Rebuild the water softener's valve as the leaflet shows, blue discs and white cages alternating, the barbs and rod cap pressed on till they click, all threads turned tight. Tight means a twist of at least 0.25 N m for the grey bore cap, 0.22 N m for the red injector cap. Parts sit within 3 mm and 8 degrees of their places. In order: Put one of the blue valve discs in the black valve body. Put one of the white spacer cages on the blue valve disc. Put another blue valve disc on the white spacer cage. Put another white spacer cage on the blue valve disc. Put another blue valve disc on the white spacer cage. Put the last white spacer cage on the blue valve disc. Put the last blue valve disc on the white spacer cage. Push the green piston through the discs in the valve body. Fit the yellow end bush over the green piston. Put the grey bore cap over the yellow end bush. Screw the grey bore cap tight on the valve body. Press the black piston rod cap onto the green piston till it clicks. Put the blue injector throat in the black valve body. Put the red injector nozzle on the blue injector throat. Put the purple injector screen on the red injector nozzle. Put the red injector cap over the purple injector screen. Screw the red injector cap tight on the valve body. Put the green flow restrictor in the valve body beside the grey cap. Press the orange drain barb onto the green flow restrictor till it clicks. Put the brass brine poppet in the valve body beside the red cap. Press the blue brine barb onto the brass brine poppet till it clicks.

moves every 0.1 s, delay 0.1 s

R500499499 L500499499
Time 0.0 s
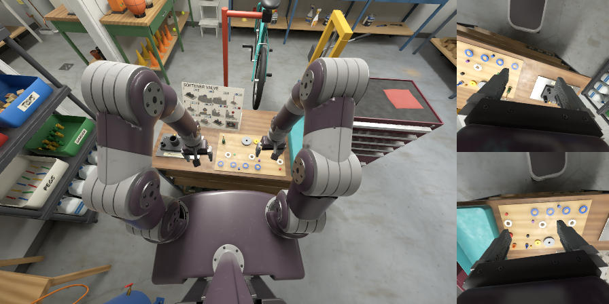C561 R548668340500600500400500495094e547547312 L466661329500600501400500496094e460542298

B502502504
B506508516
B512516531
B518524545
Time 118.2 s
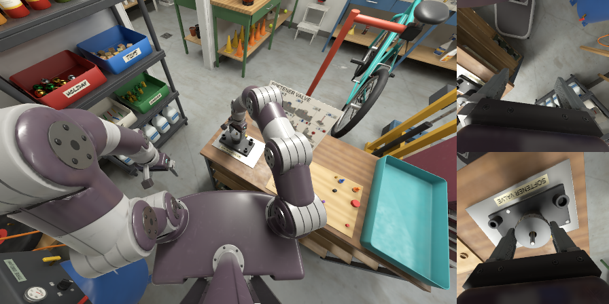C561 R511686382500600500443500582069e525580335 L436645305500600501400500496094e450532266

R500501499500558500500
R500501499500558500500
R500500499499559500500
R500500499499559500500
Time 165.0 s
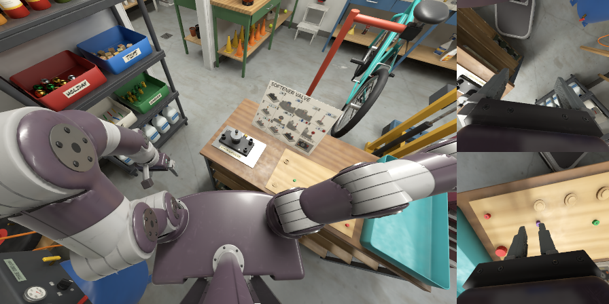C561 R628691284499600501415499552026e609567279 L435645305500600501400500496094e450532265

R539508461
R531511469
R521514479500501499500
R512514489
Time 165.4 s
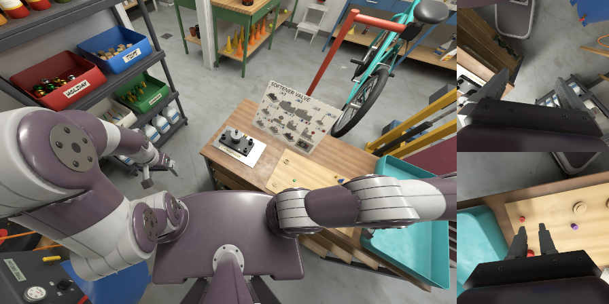C561 R645696267499600500415499553026e616577266 L435645305500600501400500496094e450532266

R505513495499500499500
R501508499
hold
hold
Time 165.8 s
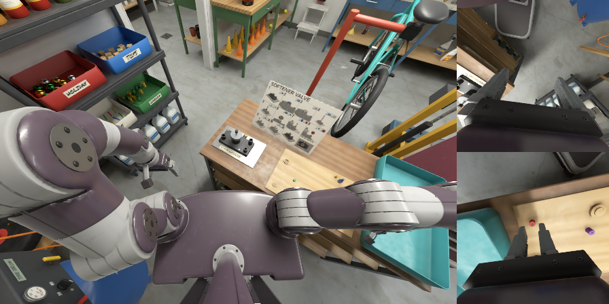C561 R647701264500600500415500553026e618580265 L435645305500600501400500496094e450532265

hold
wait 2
R498499501
hold
hold
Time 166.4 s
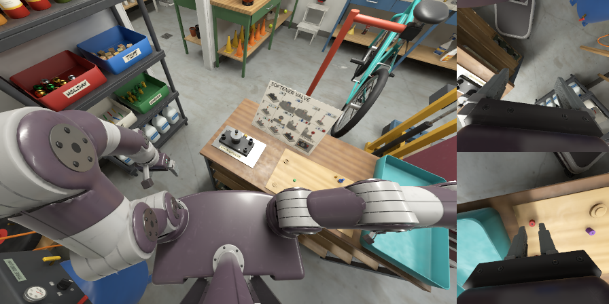C561 R647701264500600500415500553026e618580265 L435645305500600501400500496094e450532265

hold
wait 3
R499503499
R499507498
R499511498
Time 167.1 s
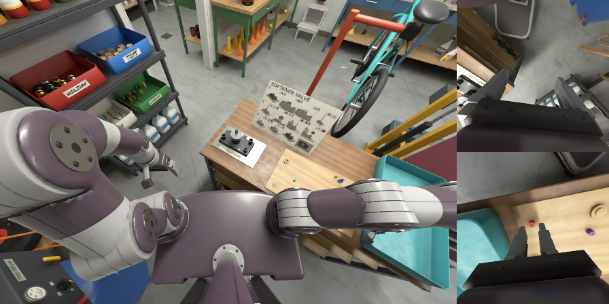C561 R647702264500600500415500553026e618581265 L435645305500600501400500496094e450532265

R499513498
R499512498
R499508499
hold
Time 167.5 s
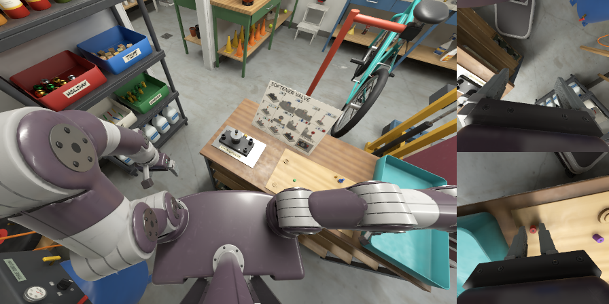C561 R647707263500600500415500553026e619586264 L435645305500600501400500496094e450532265

hold
hold
R500499500500500500484
hold
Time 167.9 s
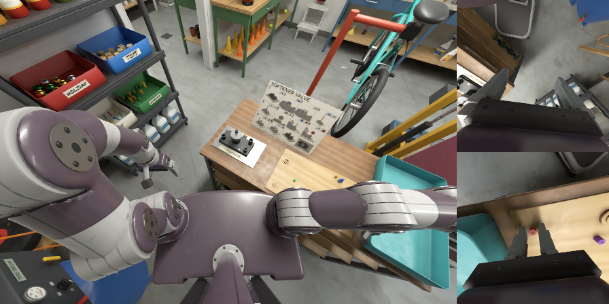C561 R647708263500600500415500553013e620587264 L435645305500600501400500496094e450532265

hold
hold
R499499501500500500497
R499499501500500500506
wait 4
R498493501
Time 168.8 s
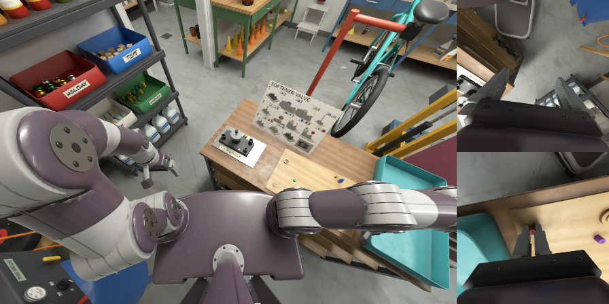C561 R647708263500600500415500553013e620587265 L435645305500600501400500496094e450532265

R496487503
R489483510
R480482519
R469484530500500500500
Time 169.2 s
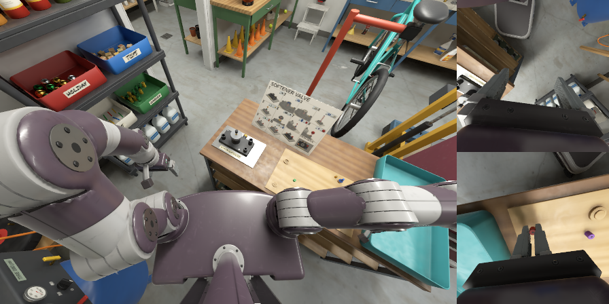C561 R643702268500600500415500553013e617580268 L435645305500600501400500496094e450532266

R461485538
R456486543
R455486544
R455485544
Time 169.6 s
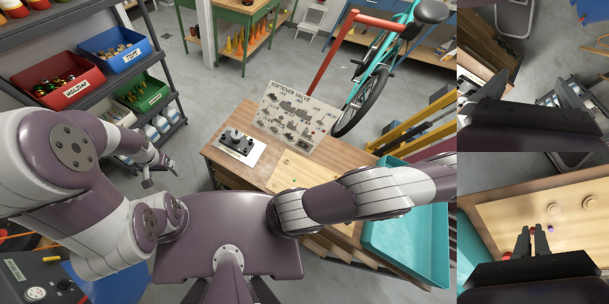C561 R625696285501600500415501553013e610571282 L435645305500600501400500496094e450532265

R455485544
R455485544
R456485545e463486538
R457484545e457486535 Le499499502
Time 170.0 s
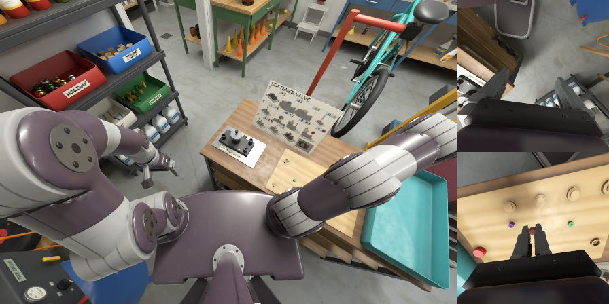C561 R606690304501600500415500553013e598564299 L435645305500600501400500496094e450532265

R457484546e454487531
R457486546e454490528
R457488546e453492526
R457490547
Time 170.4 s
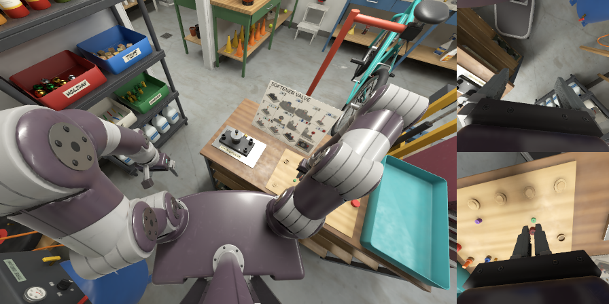C561 R589686320500600500415500553013e584560310 L435645305500600500400500496094e450532265

R456493547
R454495547
R454495547
R454495547
